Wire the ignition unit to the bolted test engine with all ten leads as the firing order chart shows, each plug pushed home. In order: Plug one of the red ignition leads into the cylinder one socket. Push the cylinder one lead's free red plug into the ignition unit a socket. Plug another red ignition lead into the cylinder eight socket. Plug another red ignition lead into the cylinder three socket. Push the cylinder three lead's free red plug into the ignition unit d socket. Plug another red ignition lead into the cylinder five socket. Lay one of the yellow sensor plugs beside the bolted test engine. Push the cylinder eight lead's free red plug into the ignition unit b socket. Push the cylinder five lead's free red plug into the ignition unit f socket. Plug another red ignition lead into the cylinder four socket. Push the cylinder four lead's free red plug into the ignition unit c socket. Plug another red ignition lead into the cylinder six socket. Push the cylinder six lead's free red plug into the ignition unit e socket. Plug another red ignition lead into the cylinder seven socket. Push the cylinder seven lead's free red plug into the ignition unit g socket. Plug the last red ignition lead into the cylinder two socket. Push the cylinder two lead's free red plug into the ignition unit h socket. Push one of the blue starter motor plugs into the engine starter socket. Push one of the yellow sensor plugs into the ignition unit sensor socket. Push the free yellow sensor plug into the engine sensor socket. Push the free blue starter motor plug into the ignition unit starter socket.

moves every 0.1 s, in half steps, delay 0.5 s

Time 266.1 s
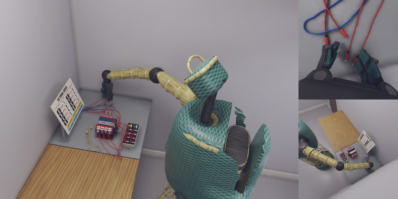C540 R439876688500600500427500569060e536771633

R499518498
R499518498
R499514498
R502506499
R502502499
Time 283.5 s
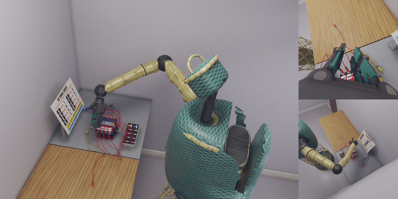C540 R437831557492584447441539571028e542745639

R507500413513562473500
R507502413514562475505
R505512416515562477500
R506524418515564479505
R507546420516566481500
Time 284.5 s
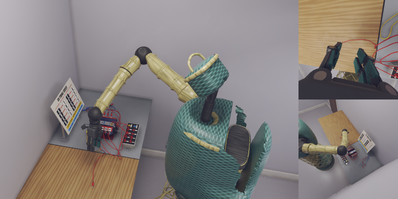C540 R440835512496597478558520579049e502719606

R504588451512548497500
R504576466508534499500
R503556481504520500500
R502536493
R502518499
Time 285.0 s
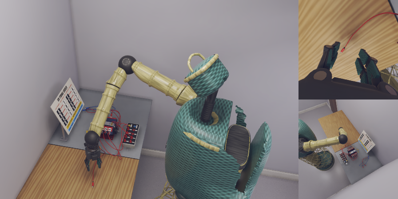C540 R441859492500600495595502531059e480726576

R501508502
hold
hold
hold
hold
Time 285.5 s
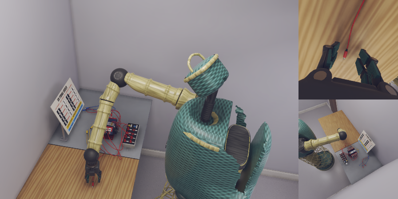C540 R442875486500600500600500509059e475735567

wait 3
R496506501500500500463
R494510502500498500500
R493514503
R494514502499498498500
R498518501
R498520501
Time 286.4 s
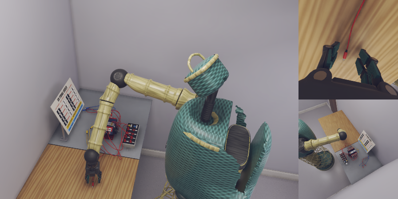C540 R441876486500600500600500509058e475736567

R500518500
R500514500
hold
hold
R500508500500500500490
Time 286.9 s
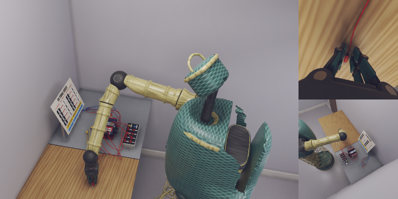C540 R440881487501600500599499511022e475740567

R500506500500500500490
R502506499500500500490
R501506497498500501494
R501506497498500501494
R499506498500500500495
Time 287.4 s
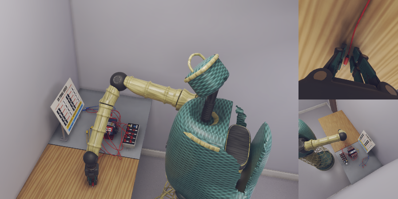C540 R440882487500600501599500510019e474740566

R499506498499500498495
R499506498497500499495
R500506500498500501500
hold
hold
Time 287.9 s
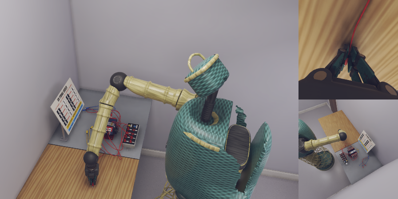C540 R440882487500600501599500510009e474741566

R499496498
R501486497
R504466500497496503500
R512448502493494509500
R523434504487486520500
R535428506479480530500
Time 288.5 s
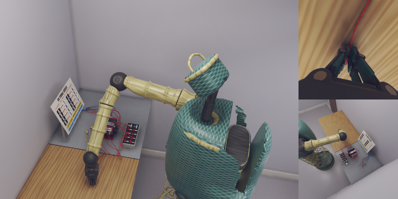C540 R440882487500600500599500510009e474740566

R541434505477476533500
R540444503475476536500e558502608
R540450503476476537500e572550628
R541450505479478539500e589588639
R539448506480480542500e599602635
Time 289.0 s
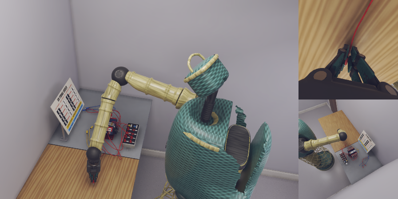C540 R444870487489599493598512518009e480728576

R539448506480480547500
R543444511482478552500
R552442516486476557500
R554442532491476559500
R556448555501474562500
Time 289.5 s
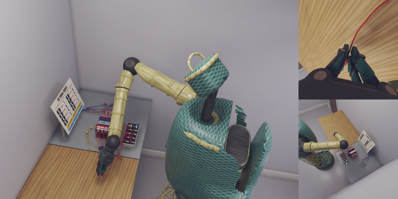C540 R454855488462587469582547532009e499740607

R555460579514476561500
R552472598527478556500e662506573
R549480607533480551500e662484562
R546484606536482548500e659478549
R545486607537486545500e657474537
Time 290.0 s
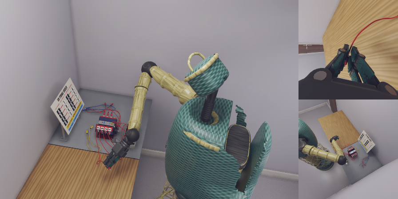C540 R467839493436557449542582539009e534760633

R544486605539488545500
R543486603539488545500
R542488602538490541500
R540490596536494537500
R537496593536498535500
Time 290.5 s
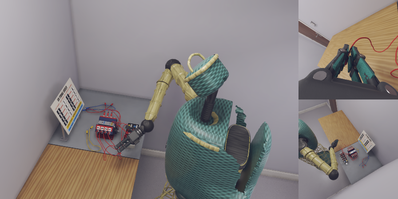C540 R481832519423536447491576564009e577757648

R538510597537508533500
R537528599537520528500
R535556594532536522500
R531578589524548516500
R524590583517554517500
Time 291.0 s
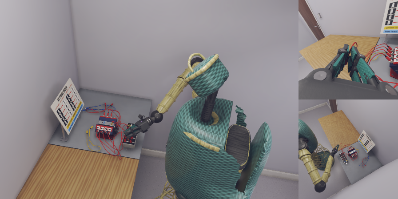C540 R493828546416524451463541583009e618754648

R519594576514554520500
R509588561512546519500
R497580546509536518500
R488564529504524511500
R484548513502512506500
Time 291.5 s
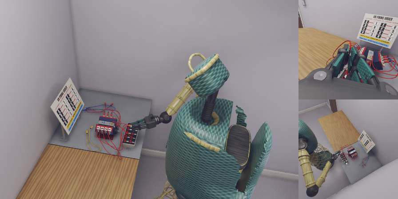C540 R503841571403515482483508598009e623756647

R485530506501506502500
R489518500
R495508498
hold
hold
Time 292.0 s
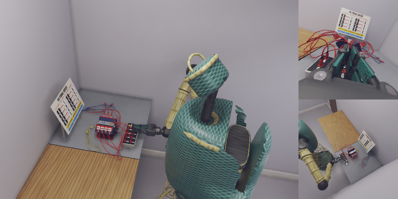C540 R504861585401501513513500599009e600772647

hold
R502500499
R502502499
R501506497502500499500
R501508497
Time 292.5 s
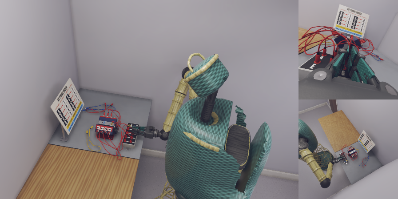C540 R502864585401500514514500599009e597774647

R499510498
R499510498
R499512498
R499514498
R500516500
R498518501
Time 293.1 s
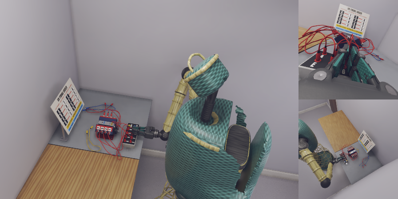C540 R502865585401500514514499599009e596775647

R497516499
R500500500500500500500
R498500501499500498500
hold
R499500498
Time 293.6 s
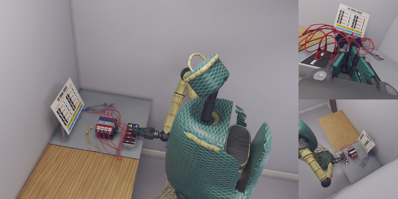C540 R502868585401499514514499599009e594776646

hold
hold
R499500498499500498510
R499500498499500498507
hold
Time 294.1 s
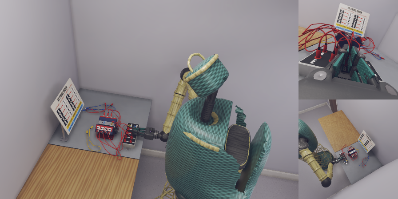C540 R502868585401499514514499599009e594776646

hold
hold
hold
R506498498
R512496497
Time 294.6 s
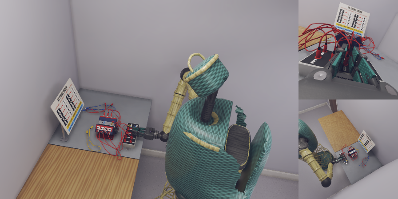C540 R502868585401500515515499599016e594776647

R522488496502500499500
R530474495506500498500
R531448496515500494500
R526426500527498487500
R509410507541496477500
R494406517549494472504
R474420536548492470500
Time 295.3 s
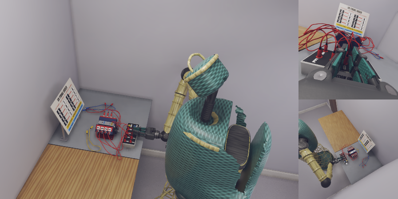C540 R506866584401501515515498599016e598774647

R458444556543490468507
R441470575534490467500
R434488589527490466505
R428498595523490467500
R430500595522490468505
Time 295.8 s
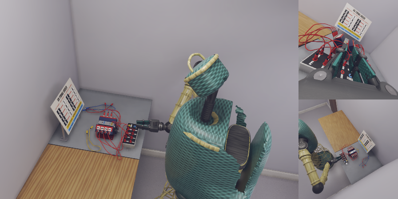C540 R508845587402515515509464593020e625755647

R433500587521488470500
R439498580518488474500
R444498576516490474504
R446500571516490474500
R446500569516488474500
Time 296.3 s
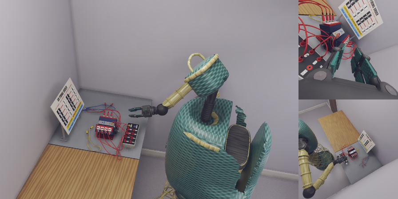C540 R492840609409540513486440579032e634750645

R449504566514488475505e442484512
R453510562509490475500e436482512
R458516556506492472500
R458518556505492470506
R459528553503494464500
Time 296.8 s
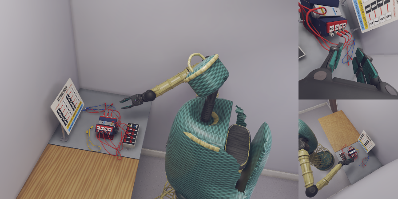C540 R476841631420559511462435566038e623747648

R460538552502496461500e384454501
R461542554499496460505e380476496
R461554559496496452500e366490488
R458562562496496446505e343504478
R455568559495496444500e332528468
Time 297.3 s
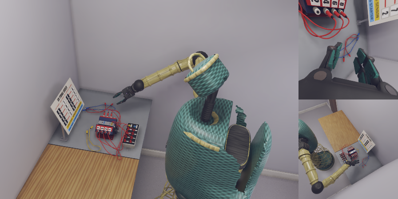C540 R464845647436577509441444558049e601738650

R457574554495498448500
R468570539495498461500
R482562524499498475500
R493546514501500487500
R500530504
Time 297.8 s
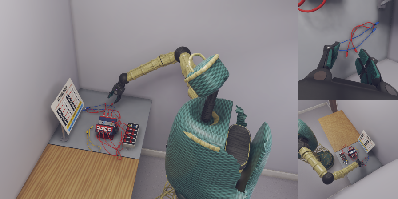C540 R453859664474596504420476556059e564738646

R502514499
R502504499
hold
hold
hold
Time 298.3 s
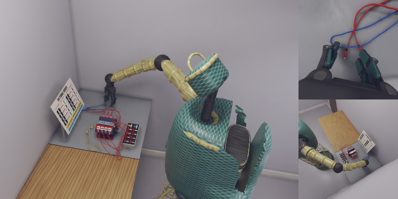C540 R447874672500600499416501555059e542750638

hold
hold
R502496499
hold
R501498497
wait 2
R513504516500496500463
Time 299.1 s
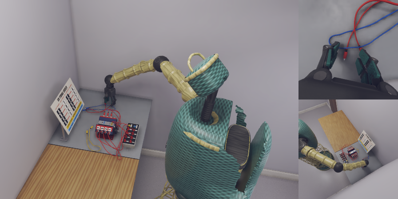C540 R447876671500600500416500555059e542750638

R525510531502494499500
R526512528502494499500
R517512515500494500500
R509516505
R503518501
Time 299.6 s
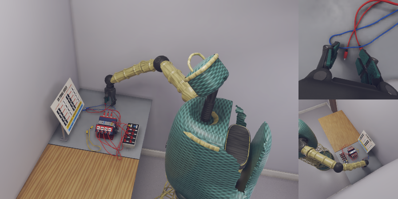C540 R447876672500600500416500555059e543751639

R499514498
R499510498
R499506496
R497502493
R492498486
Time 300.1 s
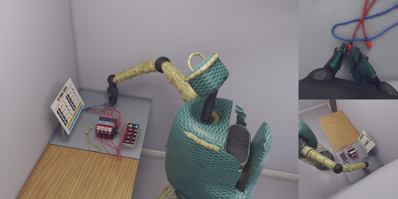C540 R452880677500600500414500551022e544754639

R487498479
R487498477
R486498475
R489498477
R490500480
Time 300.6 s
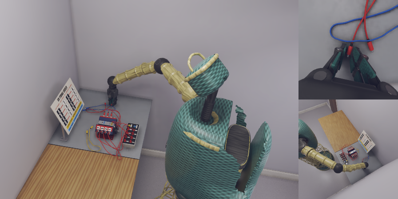C540 R452882676500600500414500551022e543755639

R494502490
R498504494
R499504498
R499504498500500500478
hold
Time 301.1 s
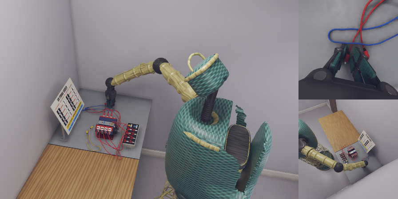C540 R448882670500600500414500551022e541754638

hold
hold
hold
hold
R500494500
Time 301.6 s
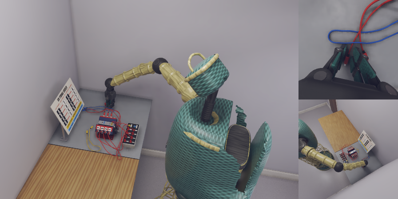C540 R448882670501600500414500551010e540754637

R499482498
R494460491
R488436481
R480414467
R474398456
R470392452500506500500
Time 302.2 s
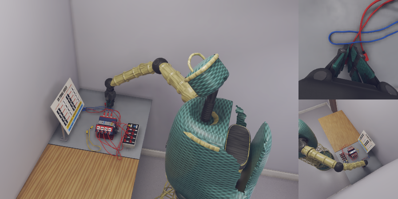C540 R448882670500600500414500551009e541753638

R472390451500514500500
R483392462501528502500e513428499
R497396475501544504500
R512396491504562509500
R522396502505574513500
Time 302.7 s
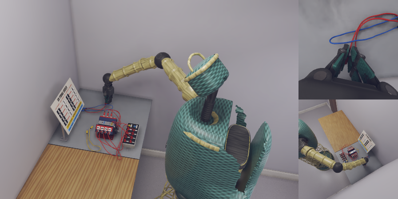C540 R443861662500600501414499551009e544738639

R526390507506578519500
R528384506505576524500
R530378505507574529500
R531374507508572536500
R532372509511562543500
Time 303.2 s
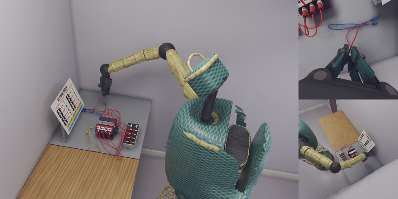C540 R441833656495600505441492580009e554719641

R532370509515550548500e618488511
R529374508521534548500e614508511
R523376508524522544500
R515380505520512535500
R508386503516506524500
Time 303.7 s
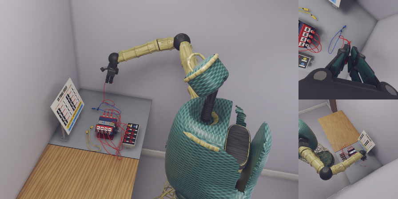C540 R449801659475594522509480597009e580705644

R503402501511502511500
R500418500
R497442499
R500464500
R500482500
